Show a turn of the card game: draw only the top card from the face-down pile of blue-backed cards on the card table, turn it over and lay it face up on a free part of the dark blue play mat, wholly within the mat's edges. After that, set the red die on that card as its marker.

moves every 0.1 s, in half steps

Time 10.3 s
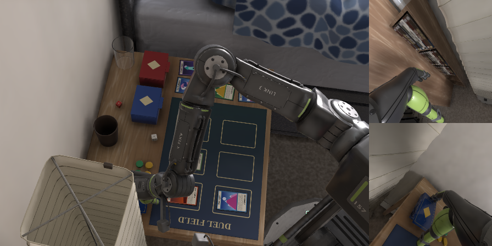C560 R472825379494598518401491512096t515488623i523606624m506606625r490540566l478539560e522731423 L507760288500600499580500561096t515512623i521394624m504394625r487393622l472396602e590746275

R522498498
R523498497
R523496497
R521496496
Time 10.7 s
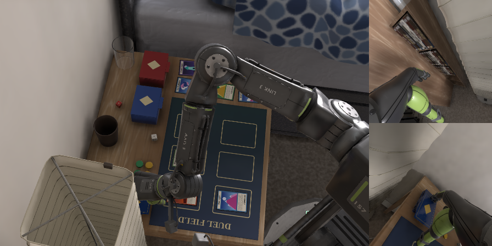C560 R477825379494598518401491512096t515488623i523606624m506606625r490540566l478539560e522731424 L507759288500600499580500561096t515512623i521394624m504394625r487393622l472396602e590746275

R516490498
R510486498
R504490500
R503494499
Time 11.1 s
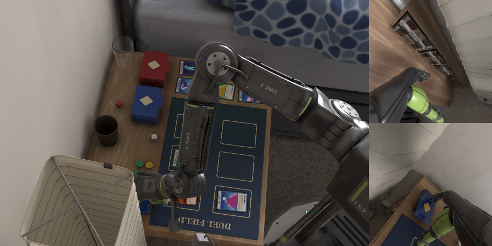C560 R478823379494598518401491513096t515488623i523606624m506606625r490540566l478539560e523730425 L507759288500600499580500561096t515512623i521394624m504394625r487393622l472396602e590746275

hold
hold
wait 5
R491500501
R480502502
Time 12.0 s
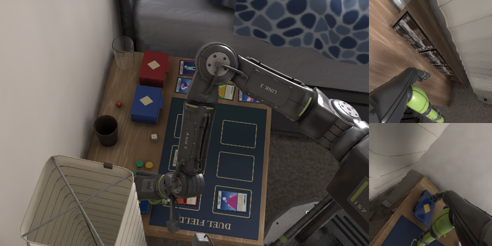C560 R477823379494598518401491512096t515488623i523606624m506606625r490540566l478539560e523730425 L507759288500600499580500561096t515512623i521394624m504394625r487393622l472396602e590746275

R477504503
R481504503
R493502501
R507500499
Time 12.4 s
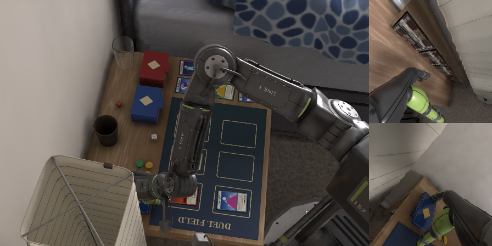C560 R473825379494598518401492512096t515488623i523606624m506606625r490540566l478539560e522731424 L507760288500600499580500561096t515512623i521394624m504394625r487393622l472396602e590746275

R516498498
R519498497
R520496498
R520496498
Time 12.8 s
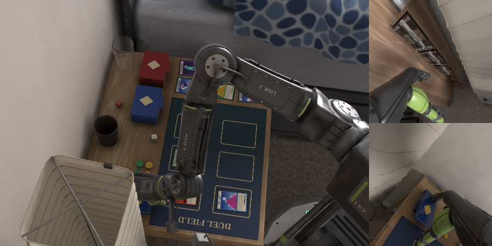C560 R477825379494598518401491512096t515488623i523606624m506606625r490540566l478539560e522731424 L507759288500600499580500561096t515512623i521394624m504394625r487393622l472396602e590746275

R513490499
R507486499
R504488500
hold
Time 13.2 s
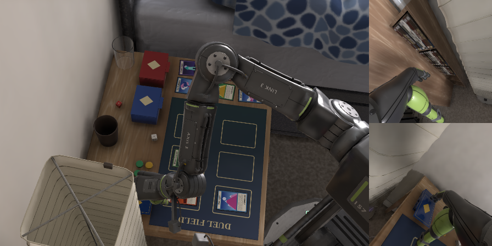C560 R478823378494598518401491512096t515488623i523606624m506606625r490540566l478539560e523730425 L507759288500600499580500561096t515512623i521394624m504394625r487393622l472396602e590746275

hold
hold
R485498500
R471500503
R477504503
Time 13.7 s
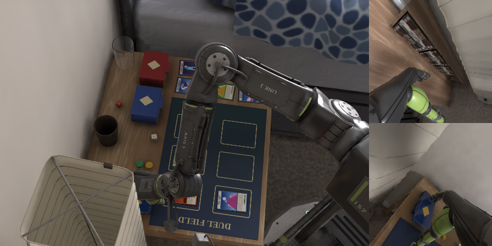C560 R475823379494598518401491512096t515488623i523606624m506606625r490540566l478539560e523730424 L507759288500600499580500561096t515512623i521394624m504394625r487393622l472396602e590746275

R493508501
R507504499
R516500498
R520498498
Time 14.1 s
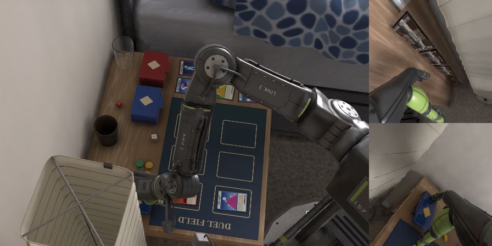C560 R475825379494598518401491512096t515488623i523606624m506606625r490540566l478539560e522731424 L507759288500600499580500561096t515512623i521394624m504394625r487393622l472396602e590746275

R522496498
R516490498
R510486498
R505488498
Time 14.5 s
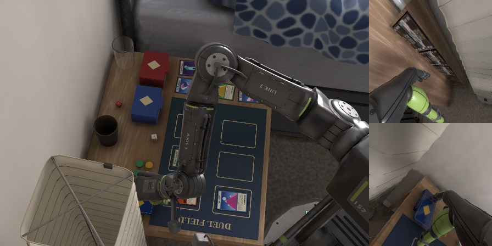C560 R478823378494598518401491512096t515488623i523606624m506606625r490540566l478539560e523730424 L507759288500600499580500561096t515512623i521394624m504394625r487393622l472396602e590746275

hold
hold
R502498501
Rt500505501i500492501m500494500
R505496498500498504500t500512501i500485501m500488500
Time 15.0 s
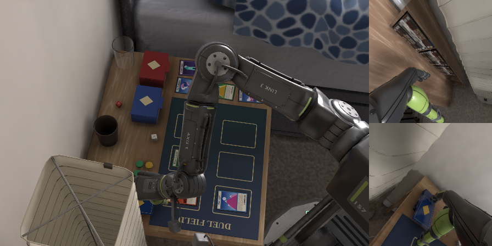C560 R478823378493598518401491512095t515491624i523600625m506603625r490540566l478539560e523730425 L507759288500600499580500561096t515512623i521394624m504394625r487393622l472396602e590746275

R508492497500496511500t500513501i500486501m500488500
R512492498500496515500t500513500i501489500m500488500
R512492498501496518500t500512500i501489500m500488500
R512492496501498520500t500513500i500489500m500488500
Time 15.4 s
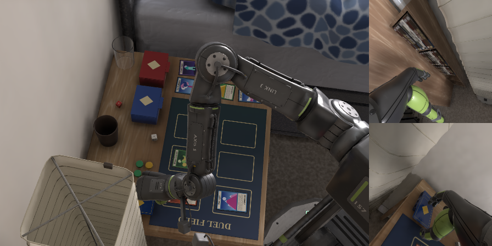C560 R480822378481597518403480509062t515508624i524583626m506586625r490540566l478539560e523730425 L507759288500600499580500561096t515512623i521394624m504394625r487393622l472396602e590746275

R512494496500498522500t500512500i500489500m500488500
R513496499499496523500t500509500i500495500m500494500
R513498499499498523500t500503500i500496500m500495500
R515498500497498523500t500502500m500496500
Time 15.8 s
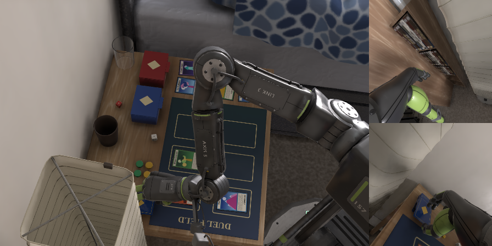C560 R482821377465592517407463508043t515518624i524575626m506577625r490540566l478539560e521733423 L507759288500600499580500561096t515512623i521394624m504394625r487393622l472396602e590746275

R515500500496498524500t500505499i500495499m500496499r500500499l501500499
R513502499498498525500t500501500i500499500m500499500r499500500l501500500
R513502499498498525500i500501500r499500500e486522466
R515504500498498525500r500500501e483506441
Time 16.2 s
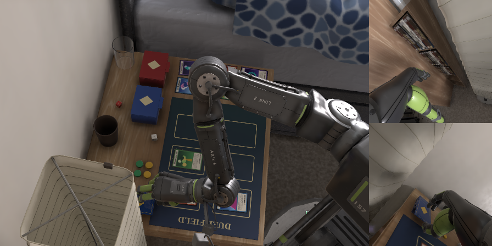C560 R484822377448584514416447507040t515519624i524574625m506575625r490540566l479539560e519737418 L507760288500600499580500561096t515512623i521394624m504394625r487393622l472396602e590746275

R515506500499498523500e485482390
R510500502498500521500e495468361
Rr500500499e503478410
hold
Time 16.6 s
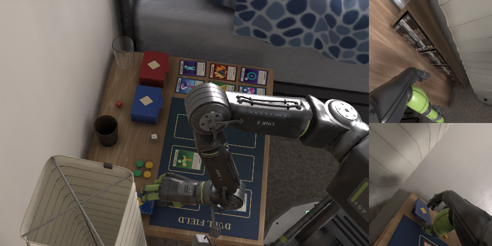C560 R485822377438578512422437507041t515519624i524574625m506575625r490540566l479539560e518733396 L507760287500600499580500561096t515512623i521394624m504394625r487393622l472396602e590746275

hold
R500496500500500500500
R501496498
hold
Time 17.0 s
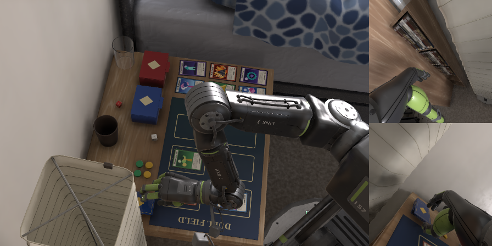C560 R485822377439578512422438507041t515519624i524574625m506575625r490540566l479539560e518732396 L507759288500600499580500561096t515512623i521394624m504394625r487393622l472396602e589746275

L503502499
R502496501e504500502 L502510501e499512502
Re507500505 L502518501e499520502
Re509502510 L504524500e499528502
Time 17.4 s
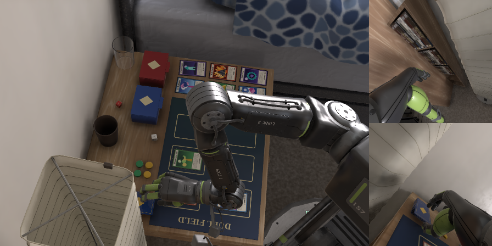C560 R485822377439578512422438507041t515519624i524574625m506575625r490540566l479539560e518732396 L507763288500600499580500561096t515512623i521394624m504394625r487393622l472396602e589749275

Re512502514 L504528500e499532502
Re514502514 L503532499e499536502
Re515504515 L503534499e499536502
Re516504518 L503536499e499538502
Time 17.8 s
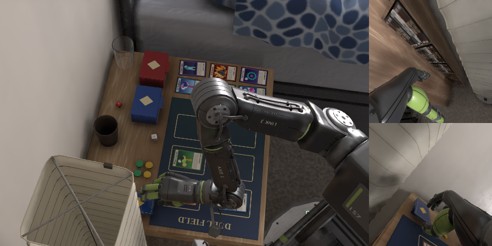C560 R485822377439578512422438507041t515519624i524574625m506575625r490540566l479539560e521733399 L507771288500600499580500561096t515512623i521394624m504394625r487393622l472396602e589756275

Re516506518 L503536499e499538502
R503498499e517506516 L502532501e499534502
Re516506513 L502526501e499530502
Re513504510 L503520499e499524502
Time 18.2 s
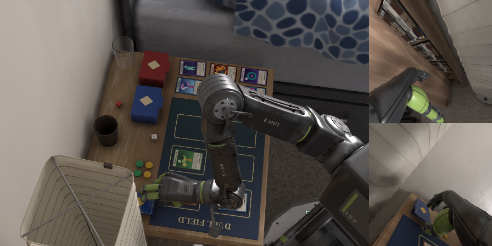C560 R485822377439578512422438507041t515519624i524574625m506575625r490540566l479539560e525734403 L507778288500600499580500561096t515512623i521394624m504394625r487393622l472396602e589764275

Re508504506 L504514500e500516500
L504508500
L503502499
hold
hold
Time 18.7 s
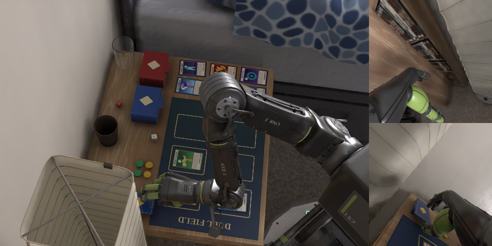C560 R485822377439578512422438507041t515519624i524574625m506575625r490540566l479539560e526734404 L507779288500600499580500561096t515512623i521394624m504394625r487393622l472396602e590766275

hold
R502502501500500504500e494514504
R503506499499500508500e487526505
R503508499497500512500e481536503
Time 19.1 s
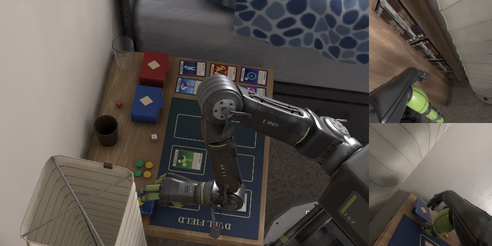C560 R485823377436576512425435508041t515519624i524574625m506575625r490540566l479539560e524737404 L507780288500600499580500561096t515512623i521394624m504394625r487393622l472396602e589767275

R500508500498500516500e478542500
R496508500498498516500e481542499
R492506499498498514500e484534502
R486502498498500510500e490524509
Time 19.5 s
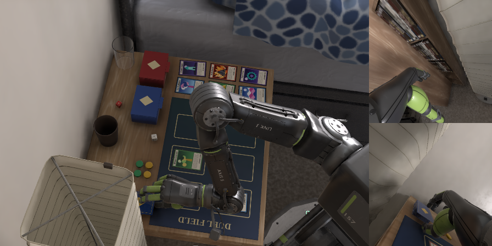C560 R483825377428569510432427509040t515519624i524574625m506575625r490540566l479539560e521745404 L507779288500600499580500561096t515512623i521394624m504394625r487393622l472396602e589766275

R481500499e496514516
R484498498e499508519
R486498498e499508519
hold
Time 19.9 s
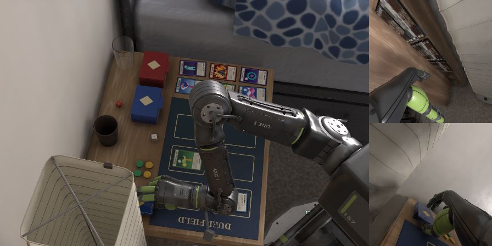C560 R479825377427568510433427509040t515519624i524574625m506575625r490540566l479539560e520747408 L507779288500600499580500561096t515512623i521394624m504394625r487393622l472396602e589766275

hold
R503496499
hold
Rt500505500i500495500m500495500
R504492500e502502512
R509486499t500505500i500495500m500495500e502502520
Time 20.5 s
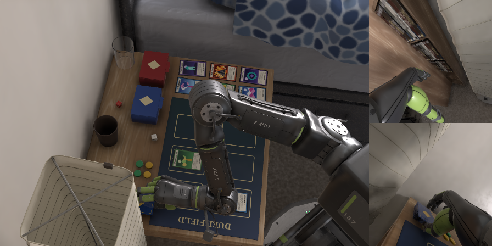C560 R479824377427568510433427509033t515523624i524571625m506571625r490540566l479539560e520747409 L507780288500600499580500561096t515512623i521394624m504394625r487393622l472396602e589767275

R512480498t500504500i500495500m500495500e504498521
R510476498t500504500i500495500m500495500e506496526
R503472499t500504500i500495500m500495500e509498536
R498470499t500505500i500495500m500495500e509500541
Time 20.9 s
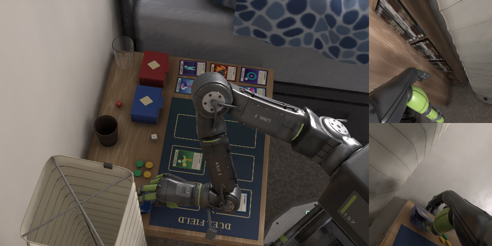C560 R480820377427568511433427509023t515527624i524565625m506565625r490540566l479539560e521747415 L507780288500600499580500561096t515512623i521394624m504394625r487393622l472396602e589767275

R494470500t500505500i500495500m500495500
R491472501t500505500i500494500m500495500
R490474502t500505500i500494500m500495500 L503498499
R493478501t500505500i500494500m500495500
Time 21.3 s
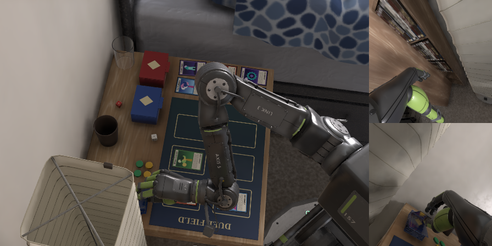C560 R478814377427568511433427509010t516533625i524558626m506559626r490540566l479539560e524745420 L507780288500600499580500561096t515512623i521394624m504394625r487393622l472396602e589766275

R493482501t499505500i500494500m500495500
R495486502t499505500i500494500m500495500
R497490501t500505500m500495500
Rt500505500
